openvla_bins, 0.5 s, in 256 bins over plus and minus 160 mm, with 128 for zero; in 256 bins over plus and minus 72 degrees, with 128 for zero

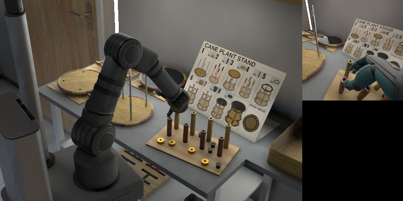R 85 48 1572, -38 55 75, 68 -39 63, 32, tips 13 17 105, 18 61 106, 3 62 105. Base. Camera 1005, 1 -84 -53

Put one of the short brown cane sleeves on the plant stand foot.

124 147 144 129 128 128 101 128 128 128 128 128 128 128 128 128 128 128 128
